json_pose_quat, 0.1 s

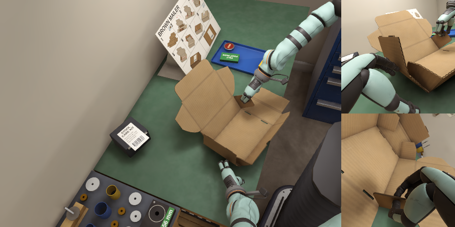R 472 -134 60, 21 4 -98, 27 96 10, 0, tips 12 28 90, 17 40 89, 6 39 57. L 379 177 67, 4 -61 -79, -91 31 -29, 72, tips 12 3 104, 18 -81 105, 3 -82 105. Base. Camera 247 565 996, 41 -43 -81, -83 -54 -13
{"right": {"position": [0.472, -0.134, 0.060], "rotation": [0.102, 0.143, 0.984, 0.036], "gripper": 0.000, "thumb": [0.012, 0.028, 0.090], "index": [0.017, 0.040, 0.089], "middle": [0.006, 0.039, 0.057]}, "left": {"position": [0.379, 0.177, 0.067], "rotation": [0.155, 0.515, -0.795, 0.280], "gripper": 0.072, "thumb": [0.012, 0.003, 0.104], "index": [0.018, -0.081, 0.105], "middle": [0.003, -0.082, 0.105]}, "base": [0.000, 0.000, 0.000]}

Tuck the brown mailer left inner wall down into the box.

{"right": {"position": [0.457, -0.125, 0.047], "rotation": [0.134, 0.143, 0.980, 0.014], "thumb": [0.017, 0.046, 0.080], "index": [0.020, 0.028, 0.080], "middle": [0.006, 0.039, 0.055]}, "left": {"position": [0.379, 0.172, 0.069], "rotation": [0.155, 0.514, -0.796, 0.280], "index": [0.018, -0.082, 0.105], "middle": [0.003, -0.083, 0.105]}}
